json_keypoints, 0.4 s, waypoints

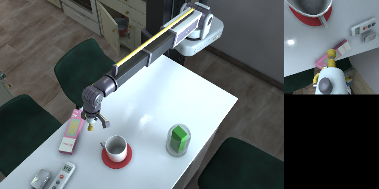R 295 -897 125, 9 -29 -95, 33 -90 30, 40. Camera 868 -1072 1217, -43 35 -83, 63 77 0
{"arm": {"points": [284.5, -862.0, 239.1, 285.2, -869.7, 115.6, 305.0, -923.4, 133.7]}}

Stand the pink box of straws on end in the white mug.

{"arm": {"points": [225.7, -959.9, 193.3, 216.5, -937.6, 72.0, 237.1, -993.9, 74.9]}}
